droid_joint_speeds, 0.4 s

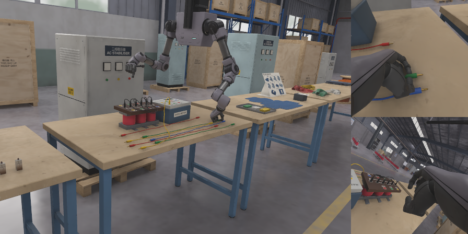R joints -3 13 113 62 -51 -45, 512 -172 284, 43 43 -80, 61 51 60, 10, tips 16 29 109, 22 64 109, 5 44 74, -11 40 66, -27 37 59. L joints -14 26 73 56 -87 -86, 135 398 -1, -49 11 -86, -13 97 20, 0, tips 15 -34 107, 22 -55 109, 5 -44 70, -11 -40 62, -27 -38 56. Torso joints 710. Base. Camera 1904 1472 552, -74 -63 -26, -66 75 7

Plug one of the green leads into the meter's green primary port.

[0.00, 0.00, 0.00, 0.00, 0.00, 0.00, 0.90, 0.000, 0.000, 0.000, 0.000, 0.000, 0.000, 0.000, 0.000, 0.000, 0.000, 0.000, 0.000, 0.000, 0.000, 0.000, -0.09, 0.06, 0.19, 0.07, -0.04, 0.11, 0.99, 0.000, 0.013, 0.008, 0.001, -0.012, 0.009, 0.000, 0.000, -0.007, 0.000, 0.000, -0.006, 0.000, -0.001, -0.007, 0.000, 0.000, 0.000, 0.000]
